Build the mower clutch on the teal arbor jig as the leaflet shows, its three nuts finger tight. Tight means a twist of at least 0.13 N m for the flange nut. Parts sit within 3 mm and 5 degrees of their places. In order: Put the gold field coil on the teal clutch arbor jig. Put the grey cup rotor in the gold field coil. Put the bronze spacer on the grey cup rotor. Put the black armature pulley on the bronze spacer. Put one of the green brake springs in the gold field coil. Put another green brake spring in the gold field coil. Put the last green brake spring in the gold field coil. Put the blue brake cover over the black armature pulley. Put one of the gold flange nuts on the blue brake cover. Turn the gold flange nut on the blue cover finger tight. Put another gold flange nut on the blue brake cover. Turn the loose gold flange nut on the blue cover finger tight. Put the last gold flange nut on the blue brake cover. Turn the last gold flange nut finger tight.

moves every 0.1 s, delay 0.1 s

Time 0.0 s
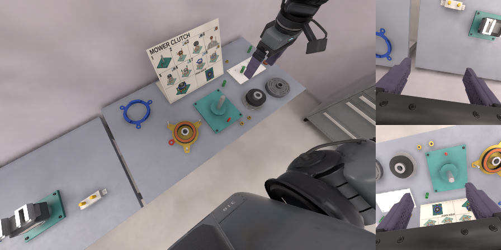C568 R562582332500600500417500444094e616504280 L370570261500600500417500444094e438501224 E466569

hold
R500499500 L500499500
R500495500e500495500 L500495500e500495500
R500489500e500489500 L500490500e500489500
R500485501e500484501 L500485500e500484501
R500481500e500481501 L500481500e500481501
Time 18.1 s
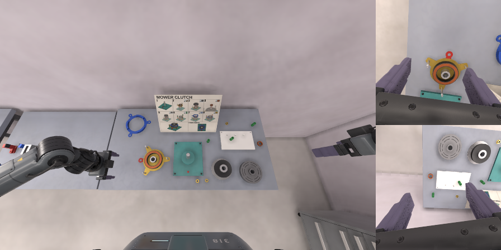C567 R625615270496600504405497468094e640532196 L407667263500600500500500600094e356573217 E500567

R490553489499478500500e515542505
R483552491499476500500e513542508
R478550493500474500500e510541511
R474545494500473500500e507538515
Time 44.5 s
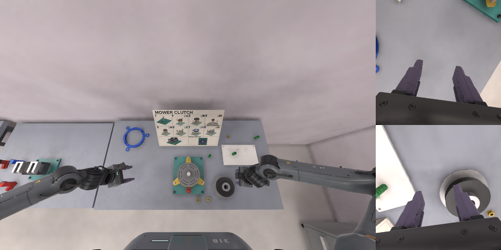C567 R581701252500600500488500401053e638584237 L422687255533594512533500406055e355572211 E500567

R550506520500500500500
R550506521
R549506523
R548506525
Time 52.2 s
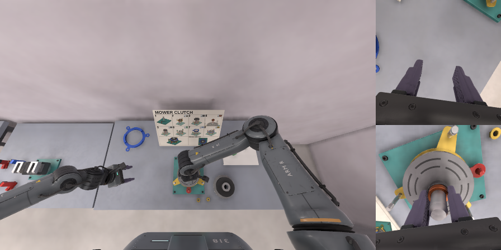C567 R502701254500600500488500401034e561598283 L422687255533594512533500406055e355572211 E500567

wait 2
R501501500501500499514
hold
R501501500500500500500
hold
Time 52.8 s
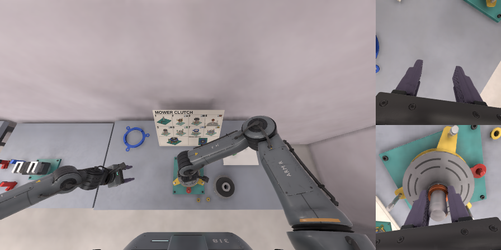C567 R502701254500600501488501401034e561598283 L422687255533594512533500406055e355572212 E500567

hold
hold
R503495499500500499514e499495502
R510487497500502499500e504490504
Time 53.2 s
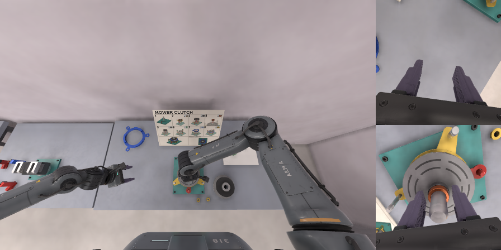C567 R503701254500600500488500401055e561597283 L422687255533594512533500406055e355572211 E500567

R523485493499506497500e512491503
R539489488498512493500e519496501
R550493485498516491500e524497500
R553495483497517490500
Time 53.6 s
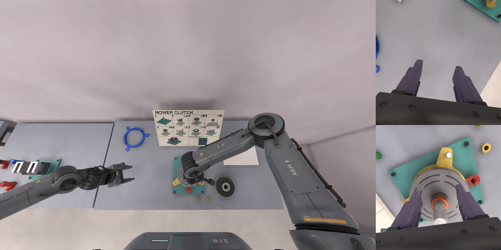C567 R513696251506600499478500402062e566595284 L422687255533594512533500406055e355572211 E500567

R554498483496518490500
R554502482496518490500
R554505482495517490500
R552507482494517491500e538500489
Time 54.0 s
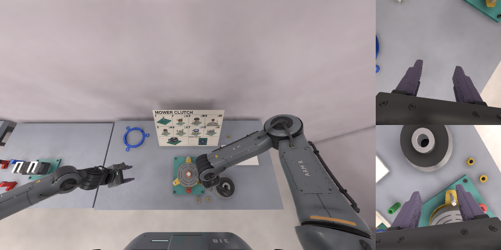C567 R539695242520597489450501413062e584595281 L422687255533594512533500406055e355572211 E500567

R545511484495515493500e534501488
R532516489497510496500e525505488 L500500500
R519514494498504498500
R508506498499501499500
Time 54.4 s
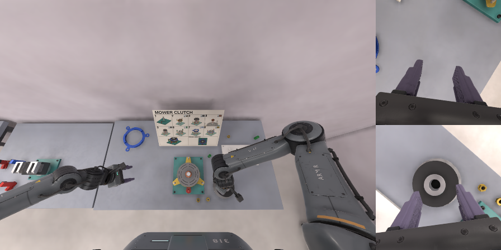C567 R557701236526594478434500424062e596597276 L422687255533594512533500406055e355572211 E500567

hold
R499500500
hold
hold
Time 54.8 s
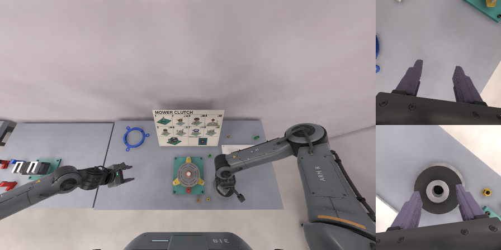C567 R558702236526594478434500425062e596597276 L422687255533594512533500406055e355572211 E500567

R502512501500497500500
R503522501500495500500
R502521500500496500500
R501515500
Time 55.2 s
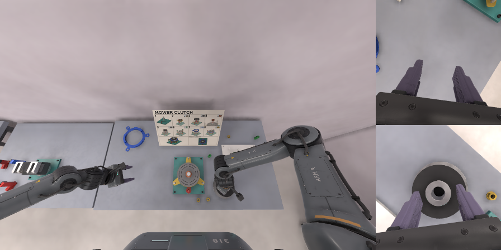C567 R558709236527594479438500421062e594601274 L422687255533594512533500406055e355572211 E500567

R500508501
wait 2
R500500500500500500460
R500500500500500500460
R500500500500500500460
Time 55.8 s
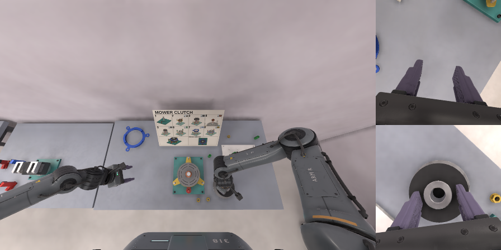C567 R558711236527594479438500421062e594602274 L422687255533594512533500406055e355572211 E500567

hold
hold
R500500500500500500460
R500500500500500500490
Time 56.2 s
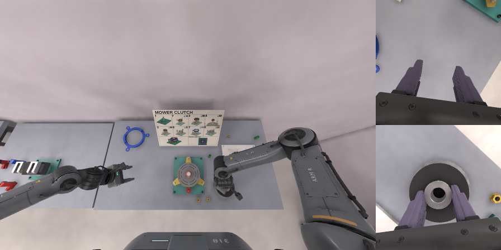C567 R558711236527594479438500421046e594602274 L422687255533594512533500406055e355572211 E500567

R500500500500500500490
R500500500500500500490
R500498500
R500497500
R500495500
R500493500
R500490500
R500488501
R500487501
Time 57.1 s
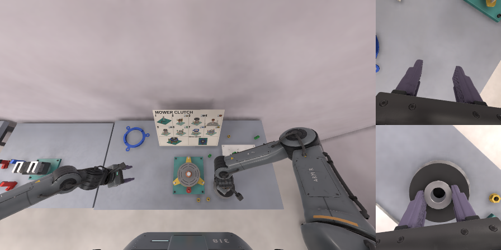C567 R558709236527594479438500421046e595601274 L422687255533594512533500406055e355572211 E500567

R499482501
Re499493504
R500492502
hold
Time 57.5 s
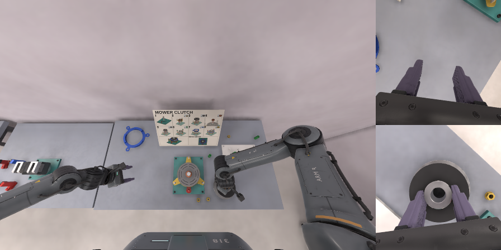C567 R558705236527594480438500421046e595599275 L422687255533594512533500406055e355572211 E500567

hold
hold
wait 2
R501496501
hold
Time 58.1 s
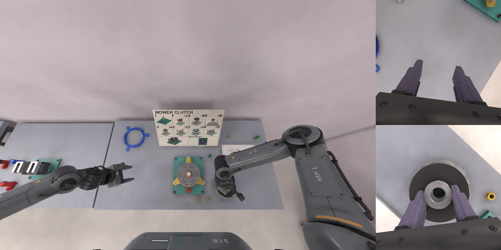C567 R558705236527594479438500421046e596599275 L422687255533594512533500406055e355572211 E500567

hold
hold
R495486502
R489475504
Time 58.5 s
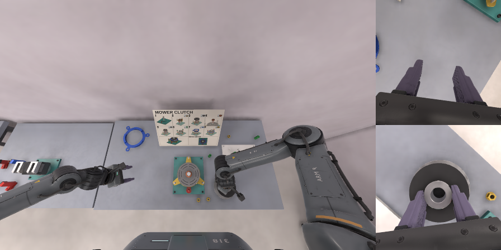C567 R558704236527594479438500421046e595598275 L422687255533594512533500406055e355572211 E500567

R482465507e487483512
R478459509e479473518
R474456509e469464522
R470457511e462458522
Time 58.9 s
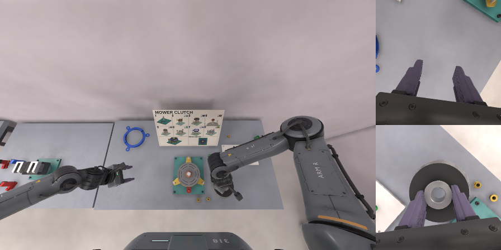C567 R549689239527594479438500421046e586588282 L422687255533594512533500406055e355572212 E500567

R465461512e460457519
R461465513e457458514
R457471514e458471508
R454476516e458474504 Le500500501
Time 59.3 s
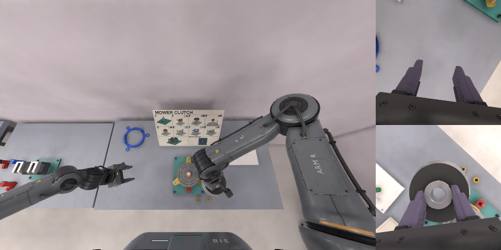C567 R532676245527594479438500421046e568573288 L422688255533594512533500406055e355572212 E500567

R452482516e456475501 Le500501500
R452486517e458483499 Le500501499
R455491515e464491497
R460496513e468499495 Le500501500
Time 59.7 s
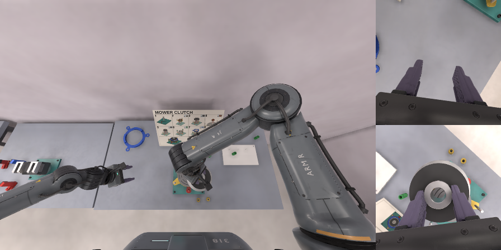C567 R512671251527594479438500421046e550567288 L422688255532594512533500406055e355572212 E500567

R470504510e475505495 Le500501500
R481510507e482506496
R491513505e489507497
R498513503e494507498
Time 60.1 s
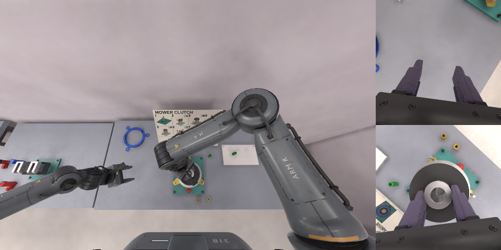C567 R502676254527594479438500421046e542570286 L422687255532594512533500406055e355572211 E500567

R500509501
R500505501
R499504501
R499504501e501513499
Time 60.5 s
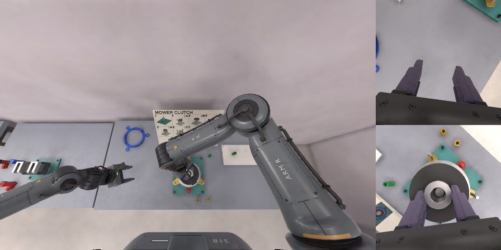C567 R502682254527594479438500421046e541574286 L422687255533594512533500406055e355572212 E500567

Re503510500
Re500501500
Le500501499
R500495501e498498500
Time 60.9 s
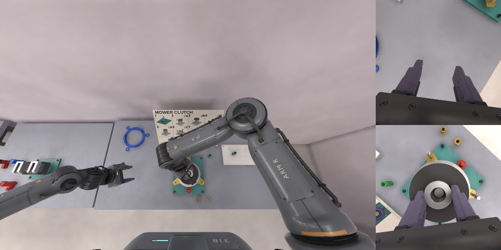C567 R502683254527594480438500421046e542577286 L422688255533594512533500406055e355572212 E500567

Re498498500
hold
R500496501
R500501501e499502500
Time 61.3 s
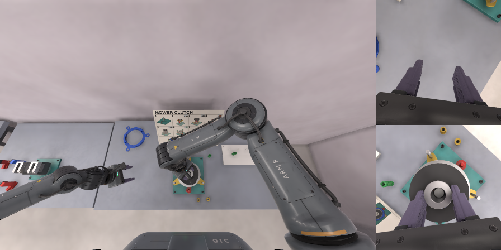C567 R502684254527594479438500421046e542577286 L422688255533594512533500406055e355572212 E500567

R500507501e497504499
R500511501e496506498
R500512501499500499500e495508497
R500510501e494508497
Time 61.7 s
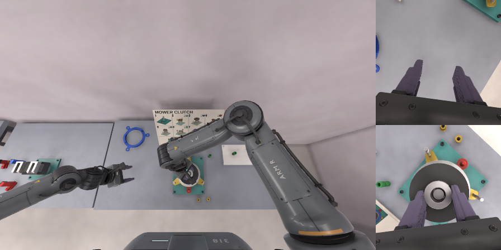C567 R502690254527594479438500421046e540581285 L422687255533594512533500406055e355572211 E500567

R500505501e495505498
R500500501e499500500
Re499499500
Re499499500
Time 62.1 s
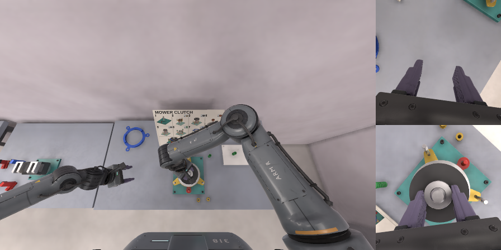C567 R502692254527594479438500421046e540583284 L422687255533594512533500406055e355572212 E500567

hold
R500495501
hold
hold
hold
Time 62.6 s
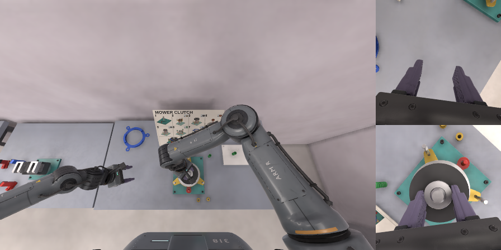C567 R502693254527594479438500421046e540583284 L422687255533594512533500406055e355572212 E500567

R500500501500500500510
hold
hold
hold
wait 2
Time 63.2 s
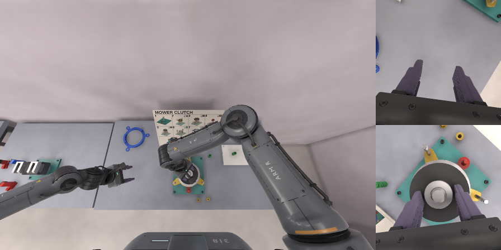C567 R502693254527594479438500421056e540583284 L422688255533594512533500406055e355572212 E500567

R500499499
R500488499
R501475500500500500480
R506476504501500501500
R511485508501500502500
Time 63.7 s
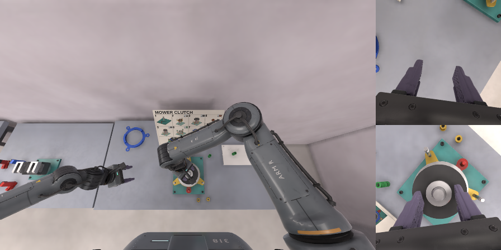C567 R502686254526594479438500421056e543578286 L422687255533594512533500406055e355572212 E500567

R520493515503500503500
R528499522505500506500
R531507525505500507500e542492505
R531515524505500507500e541498502
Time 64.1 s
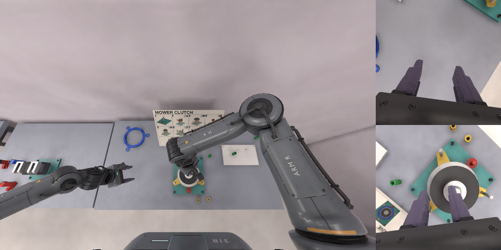C567 R512684262520597485438500421036e558574288 L422688255533594512533500406055e355572212 E500567

R531522526506500508500e550510498
R534527527506500508500e556516494
R536529528507500508500e557519488
R535530529507500508500e556521483
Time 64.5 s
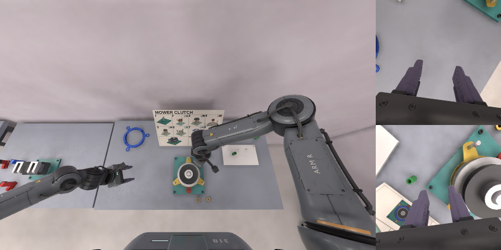C567 R527694274508599493438500421036e581580286 L422687255533594512533500406055e355572212 E500567

R528529523505500507500e545524481
R520527516503500504500e530522484
R510517508502500502500
R503506503
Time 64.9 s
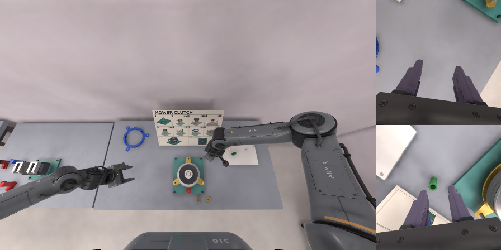C567 R538706282500600499438500421036e594589279 L422688255533594512533500406055e355572212 E500567

hold
hold
hold
hold
R499499500
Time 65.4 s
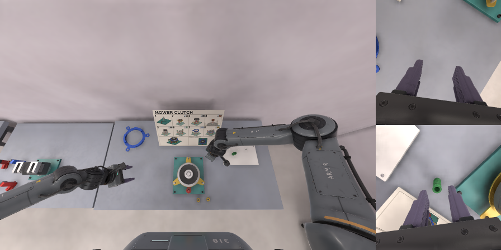C567 R538707283500600500438500421036e595589279 L422688255533594512533500406055e355572212 E500567

hold
R499499500
hold
hold
R501509501
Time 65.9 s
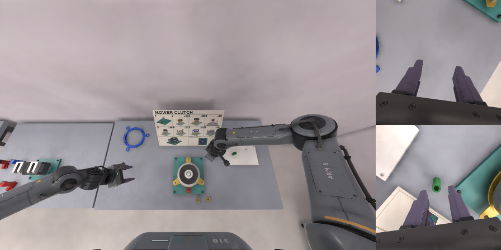C567 R538706283500600500438500421036e595588279 L422688255533594512533500406055e355572212 E500567

R502519503
R501522501
R500519501e498516495
R500515500e500515494
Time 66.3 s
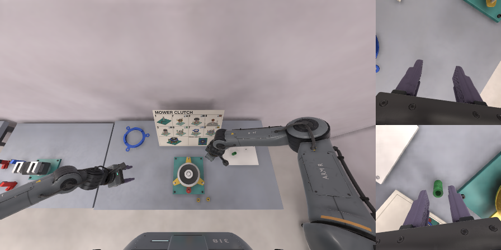C567 R538714283500600500438500421036e593595278 L422688255533594512533500406055e355572212 E500567

R500511500e501512494
hold
R500501500
hold
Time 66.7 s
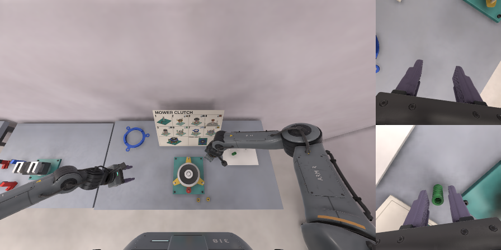C567 R538718284500600500438500421036e593598276 L422688255533594512533500406055e355572212 E500567

R501500500500500500464
hold
hold
hold
hold
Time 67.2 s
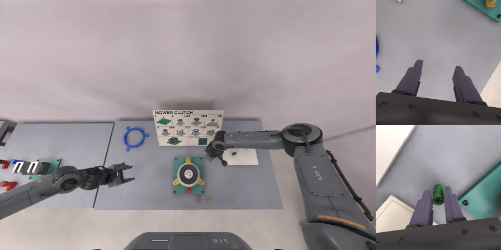C567 R538718284500600500438500421018e593598276 L422688255533594512533500406055e355572212 E500567

hold
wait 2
R497486493
R494472484
R491466473
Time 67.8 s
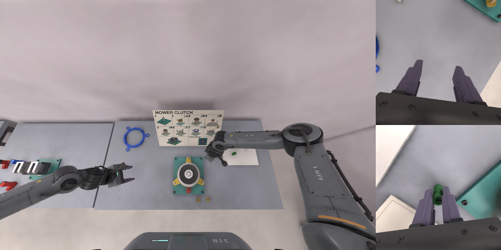C567 R537714281500600500438500421018e595595276 L422688255533594512533500406055e355572212 E500567

R487467464e501489504
R485470458e495492506
R484473455
R484473454
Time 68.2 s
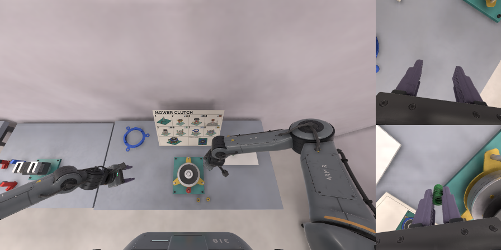C567 R532700265500600500438500421018e594592278 L422688255533594512533500406055e355572212 E500567

R484475455
R485482459e472506507
R487491464e470508506
R491502476
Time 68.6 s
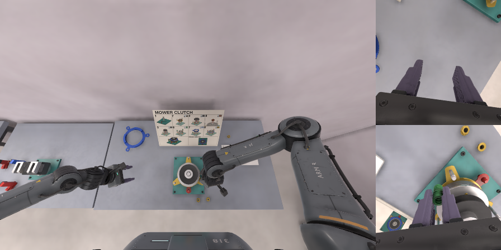C567 R526691248500600500438500421018e586594280 L422688255533594512533500406055e355572212 E500567

R496509488
R499507497
hold
hold
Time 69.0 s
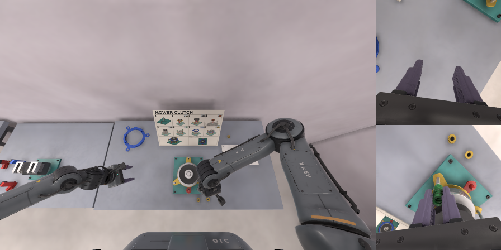C567 R523692242500600500438500421018e581598281 L422688255533594512533500406055e355572212 E500567

hold
R500502500
R500504501
R500505501
R501505501
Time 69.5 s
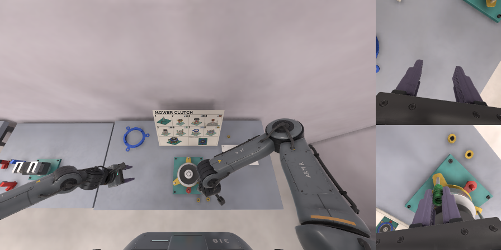C567 R523694242500600500438500421018e581598280 L422688255533594512533500406055e355572212 E500567

R500503500
hold
hold
hold
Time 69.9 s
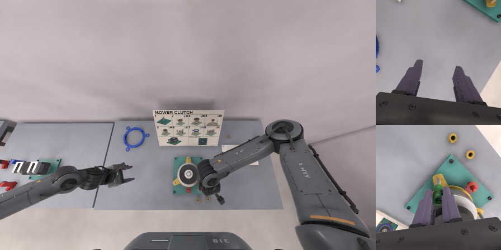C567 R523695242500600500438500421018e581599280 L422688255533594512533500406055e355572212 E500567

R500511500
R500521500
R500525500
R501523500
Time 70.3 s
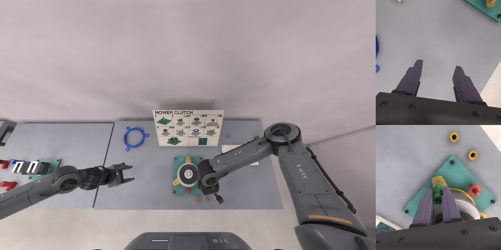C567 R523701242500600500438500421018e582602279 L422688255533594512533500406055e355572212 E500567

R501518500
R500513500e499504498
hold
R500501500
